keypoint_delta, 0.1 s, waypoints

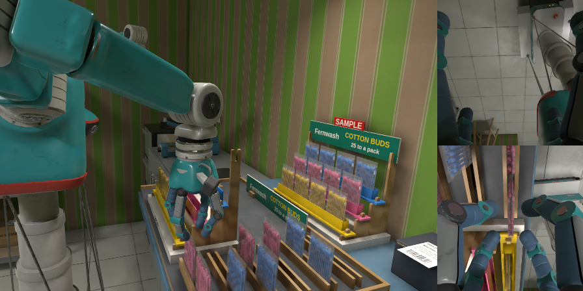R -36 249 476, 0 100 0, -91 0 42, 33, tips 0 -23 123, 24 0 123, 0 23 123, -24 0 124. L -318 51 1184, 0 100 0, 90 0 -44, 126, tips 0 73 123, 73 0 123, 0 -73 123, -73 0 123. Base. Camera 372, 1 21 98, 100 -3 0

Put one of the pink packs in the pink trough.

R497507504492499503509499496t500505500i495500500m500495500r506500500 L500500500499500499500500501 B499500500
